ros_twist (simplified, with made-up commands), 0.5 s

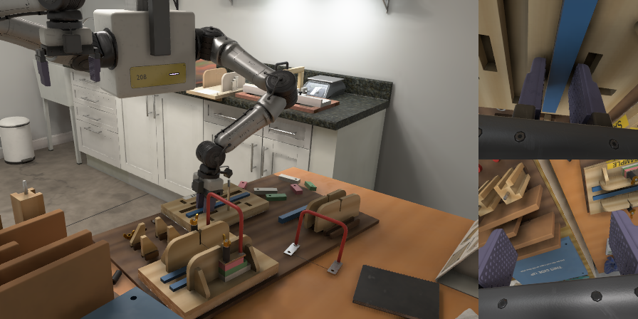R 465 -399 519, 0 0 -100, 0 100 0, 94. L 392 -7 61, 1 -12 -99, 100 8 0, 26. Base. Camera 1436 -668 698, -74 56 -36, 60 80 3

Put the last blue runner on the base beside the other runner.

right_twist: {linear: {x: 0.000, y: 0.000, z: 0.000}, angular: {x: 0.00, y: 0.00, z: 0.00}}
right_gripper: {position: 0.094}
left_twist: {linear: {x: 0.000, y: 0.000, z: 0.061}, angular: {x: 0.00, y: 0.00, z: 0.00}}
left_gripper: {position: 0.026}
cmd_vel: {linear: {x: 0.000, y: 0.000}, angular: {z: 0.000}}
